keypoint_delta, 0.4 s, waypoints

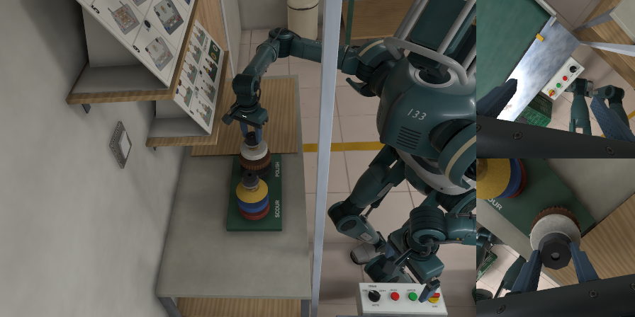R -62 912 925, 0 100 0, -82 0 58, 42. L 284 894 413, 0 100 0, -38 0 93, 110. Base. Camera 1906, -9 74 67, 99 12 0

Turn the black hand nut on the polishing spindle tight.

R499499500521499514483501486 L500500500
